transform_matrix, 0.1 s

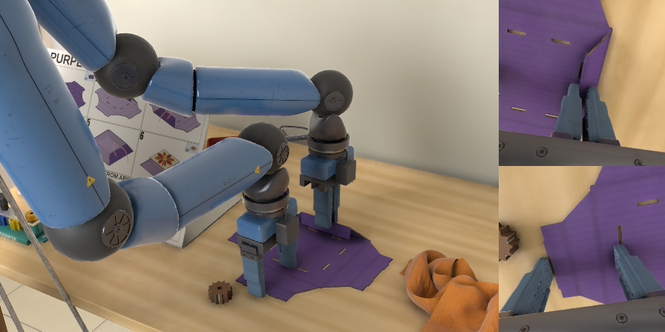R 425 13 12, 2 1 -100, 83 56 2, 74. L 558 102 30, -7 -5 -100, 83 55 -8, 9. Base. Camera 131 -884 710, 26 84 -47, 94 -32 -7
right matrix: -0.557 0.830 0.016 0.425 0.830 0.557 0.011 0.013 0.000 0.019 -1.000 0.012; gripper: 0.074
left matrix: -0.556 0.828 -0.066 0.558 0.831 0.554 -0.047 0.102 -0.002 -0.080 -0.997 0.030; gripper: 0.009
base: 0.000 0.000 0.000

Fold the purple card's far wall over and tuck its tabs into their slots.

right matrix: -0.558 0.830 0.006 0.425 0.830 0.558 0.008 0.013 0.003 0.009 -1.000 0.006; gripper: 0.075
left matrix: -0.557 0.828 -0.064 0.555 0.830 0.555 -0.044 0.099 -0.001 -0.077 -0.997 0.023; gripper: 0.008
